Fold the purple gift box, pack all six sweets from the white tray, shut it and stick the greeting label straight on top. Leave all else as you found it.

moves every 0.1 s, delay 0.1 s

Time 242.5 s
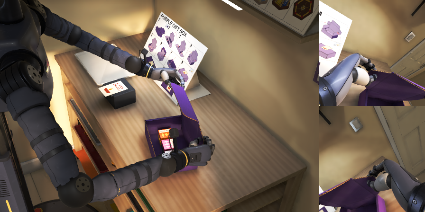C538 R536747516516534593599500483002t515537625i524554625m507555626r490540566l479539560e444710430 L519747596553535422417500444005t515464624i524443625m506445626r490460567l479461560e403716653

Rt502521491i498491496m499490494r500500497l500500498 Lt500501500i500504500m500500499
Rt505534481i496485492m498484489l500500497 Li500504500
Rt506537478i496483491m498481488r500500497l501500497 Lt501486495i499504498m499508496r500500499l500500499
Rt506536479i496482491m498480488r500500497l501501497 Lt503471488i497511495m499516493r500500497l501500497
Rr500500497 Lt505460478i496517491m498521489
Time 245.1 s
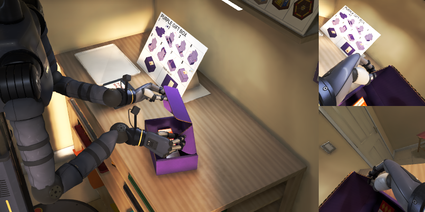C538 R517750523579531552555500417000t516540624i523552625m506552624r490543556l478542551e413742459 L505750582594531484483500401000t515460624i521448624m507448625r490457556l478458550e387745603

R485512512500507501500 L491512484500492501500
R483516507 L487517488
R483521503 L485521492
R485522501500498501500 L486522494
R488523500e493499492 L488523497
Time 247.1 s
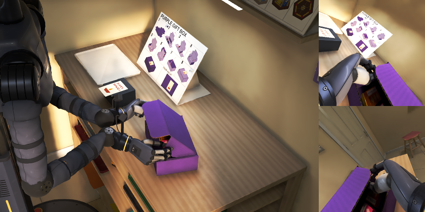C538 R506764524586531541544500410016t516532624i524563625m506563625r490541559l478541553e404744466 L494764577595531498497501400000t517461624i527449625m507449625r490457556l478458550e381746594

R499500499t499496500i499504499m500503500r500500503
R492497494i500501500m500500499r500500502l500500502 Lt501462478i497513494
R484494488t499494501i500503501m500502500r500500502
R479491481i500501501r500500502
R479490476499499500500t500495500i500503500m500504500r500500502l500500502 Li496511495
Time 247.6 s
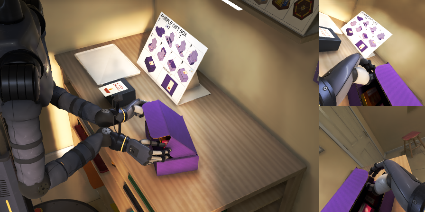C538 R502762522585531542544500410026t515527624i524568625m506568625r490540564l478540557e401744463 L494763577595531498497501400000t516461624i525448625m506449625r490457556l478458550e381746594

R489491474496494503500
R501492476492489506500i500503500m500503500e506483458
R507493479490487508500t500498500l501499501e515480456
R507492481489486508500t500496500i500503500m500503500
R507491485489486508500i500503500
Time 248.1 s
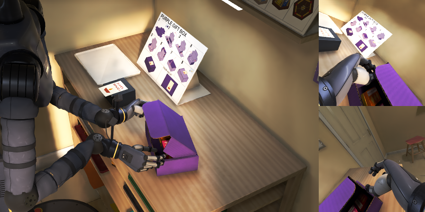C538 R497758510577542549555495417035t515522624i523572626m506572625r490540566l478539559e399736444 L495763577595531497497500400000t516461624i525448625m506449625r490457556l478458550e381746594

R507489490490486508500t500496500i500504500m500504500
R508487495490486508500
R509485501489486508500t500497500i500504500m500504500
R509484506489486509500
R509483510489486509500t500496500i500503500m500503500
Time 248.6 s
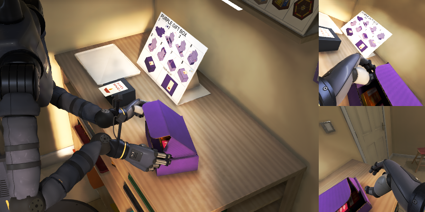C538 R500753506555562556576491435044t515517624i524577626m506577625r490540566l479539560e411724428 L495763577595531497497501400000t516461624i525448625m506449625r490457556l478458550e381746594

R509482512489486508500i500502500m500502500
R509482513489486508500t501496500i500503500m500503500e537483497
R509482513490486509500m500503500e537483500
R509482513490486509500t500497500i500503500m500504500e535485504
R508484514489486508500t500497500i500503500e532488508
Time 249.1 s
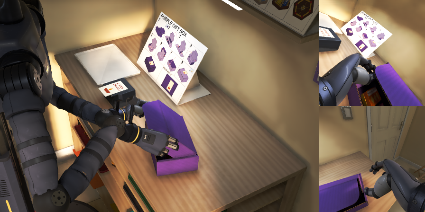C538 R504744512530579553591493458054t515512624i524581626m506581625r490540566l479539560e429715425 L495763577595531497497501400000t516461624i525448625m506449625r490457556l478458550e381746594

R507487516489486508500t500497500i500504500m500503500e532490512
R506490517490486509500t500497500m500502500
R504493518490486509500t500496500i500503500m500503500
R502496520490486508500i500502500m500503500
R501499522489487508500t500497500i500503500m500504500
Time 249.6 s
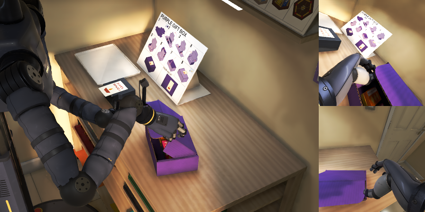C538 R506738520505591541599502483062t515508624i524586626m506585625r490540566l479539560e446710432 L494763577595531497497501400000t516461624i525448625m506449625r490457556l478458550e381746594

R500501523489487508500t500497500i500503500
R500502523490486508500t500497500i500504500m500503500
R499503523490486508500t500497500m500503500 Lt500462478
R499503523489486508500t500496500i500503500m500503500
R499505524490487508500m500503500
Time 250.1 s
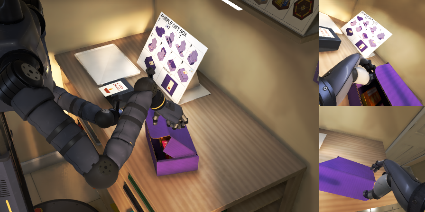C538 R506739531483596521598516507071t515504624i524590626m506590625r490540566l479539560e460709446 L495763577595531497497500400000t516461624i525448625m506449625r490457556l478458550e381746594

R498508524491489507500i500502500
R497514523494493504500
R497516519
R497512511
hold
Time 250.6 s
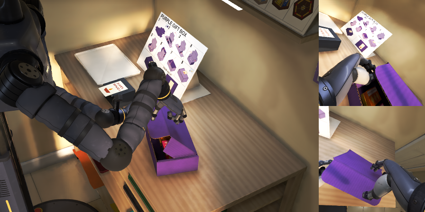C538 R504744542471596504594528520077t515501624i524593626m506593625r490540566l479539560e467709461 L495763577595531497497500400000t516461624i525448625m506449625r490457556l478458550e381746594

hold
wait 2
R501500500
R502500499
hold
hold
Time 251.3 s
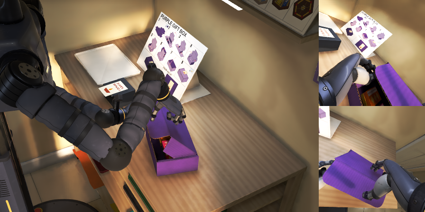C538 R504745543471596504594527520077t515501624i524593626m506593625r490540566l479539560e467710462 L495764577595531497497500400000t516461624i525448625m506449625r490457556l478458550e381746594

hold
R499503499501500499500t500503500m500499500 Lt498468483i497507497m498518488
R498507497501500497500t500508501i500498500m500497500r500500499l500500499 Lt496473487i497505498m498516490
R497508497501500497500t500505500i500496500m500495500r500500501l500501500 Lt495477489i498503498m498514491
R498507497501500497500 Lt496483493i499503499m499511494
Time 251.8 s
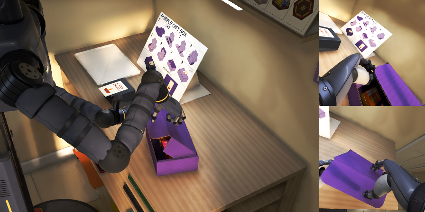C538 R503747542474596505595525520071t515505625i524592626m506591625r490540565l479539559e466711460 L495763577595531497497500400000t516461624i524447625m506448625r490457556l478458550e381746594

Rt500499500i500501500m500499500r500500501 Lt499494498i500502499m499504498
Rt500505500i500498500m500497500r500500499l500500499 Lt500501500i501500500m499500500
Rt500512500i500495500m500494500r500500497l500500497 Lt500502500i501498500m500498500
Rt500516499i499492500m500492499 Lt500503500i500497500m500497500
Rt500497500i500499500m500501500r500500501l500499501 Lt500504500i500496500m500496500
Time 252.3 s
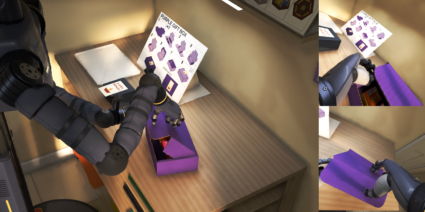C538 R503748542476597506595523520059t515512625i524587626m506585625r490540565l479540558e464712459 L494764577595531497497500400002t516463624i525446625m507446625r490457556l478458550e381746594

Rt500491500i500502500l500500502 Lt500507500i499491500m499490500r500500503l501502504
Rt500487500m500505501 Lt500505500i499493501r500501503l500501503
Rt500491499l500500501 Lt499503500m499494500r500502507l501502506
Rt500497500 Lr500501503l500501502
Rt500502500 L498499501t499503500i500497500m500497500l501502503
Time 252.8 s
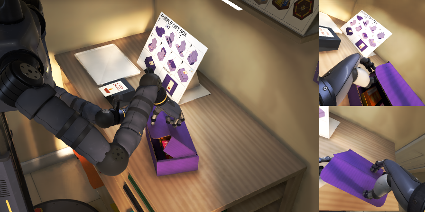C538 R503748542476597506595523520069t515503624i523587626m506588625r490540566l479539560e464712459 L495764577595531497497500400018t515469624i524437626m506436625r490459561l478460555e381746594

Rm500499500 L490496502r500500502l501501503
R499501500500500499500t500508501i500497500m500496500r500500499l500500499 L481494504t500504500i500497500m500497500e484499509
R497504500501500493500t500509500r500500497l501500497 L477493506t500503500i500497500m500497500e481499512
R495508499502500487500m500496499 L478493508t500503500i500497500m500497500r500500502
R493510498503500484500r500500497 L481493512501501501500r500500502l500499501
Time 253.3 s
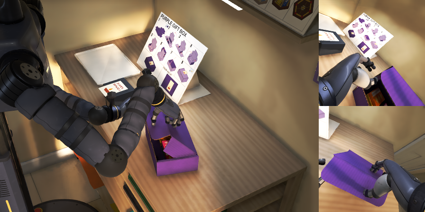C538 R503749542482598507597516520062t515508625i523585626m506586625r490540564l479539558e463712458 L487761579595531497496500400026t515474624i524433626m506432625r490459564l479462559e375746597

R494510498504500483500r500501498l500501498e485508484 L484492516504502503500
R495511499504500483500t500506500i500496500m500495500r500501498 L488492522507504506500r500501501
R496512499504500483500t500506500i500495500m500495500 L491492526509505508500m500501500
R496512499504500483500t500506500m500495500r499501499l500500499 L491492528510506509500
R496512499504500483500t500507500i500496500m500496500 L488493527510506510500e488491533
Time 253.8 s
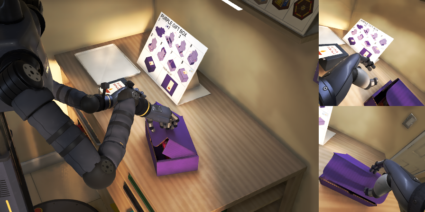C538 R501754541512598513597485521054t515512624i523581626m506581625r490541562l479540556e456717451 L480757589591541495490510401029t515475624i524431626m506431625r490460566l479461559e366744607

R496512499504500483500t500507499m500496500 L482495525511506510500e485488535
R497513499504500483500t500507499i500496499m500496500 L478497523512507511500
R497513499504500484500 L473500520513507511500
R498512499503500486500 L469501517513507511500
R498511499502500489500i500499500e488507499 L467503515512507511500
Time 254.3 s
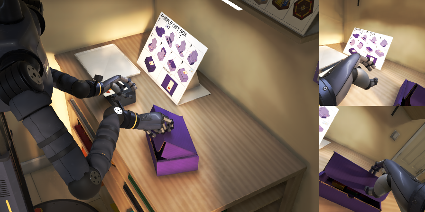C538 R500759541540589520588456519046t515516624i523577625m506577625r490541561l478540555e445723447 L467756602581559495474528408029t515475624i524431626m506432625r490460566l479461559e357737625

R499510499502501491500e491505500 L468503515512507512500
R498511499502501493500t501506500i500497500m500496500 L468503515512507512500
R497511499501500495500 L468503515513507511500e485471530
R496511499 L467503515513507511500e487470530
R497510499 L467503514512507511500e488469527
